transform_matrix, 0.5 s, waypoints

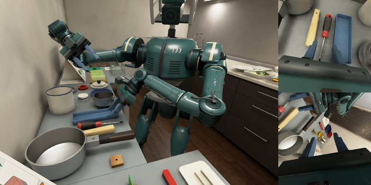R 424 -191 1141, 5 83 -55, -53 49 69, 52. L 383 -131 922, 48 -47 -74, -69 -72 0, 44. Base. Camera 859 244 1280, -82 -41 -40, -47 88 3
right matrix: -0.849 -0.526 0.048 0.424 -0.257 0.490 0.833 -0.191 -0.462 0.695 -0.552 1.141; gripper: 0.052
left matrix: 0.538 -0.689 0.485 0.383 -0.508 -0.724 -0.466 -0.131 0.673 0.004 -0.740 0.922; gripper: 0.044
base: 0.000 0.000 0.000

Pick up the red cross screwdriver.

right matrix: -0.955 -0.295 -0.018 0.426 -0.182 0.538 0.823 -0.191 -0.233 0.790 -0.568 1.129
left matrix: 0.538 -0.690 0.485 0.383 -0.508 -0.724 -0.466 -0.131 0.673 0.004 -0.740 0.922
